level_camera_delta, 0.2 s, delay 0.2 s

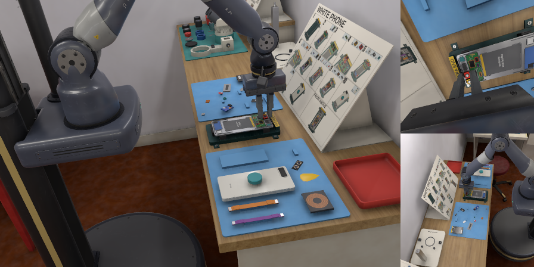R 125 548 943, 1 100 0, -99 1 -11, 16. Base. Camera 593, -6 53 84, 99 12 0

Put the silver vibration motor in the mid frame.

R460477520500500500518 B500500500
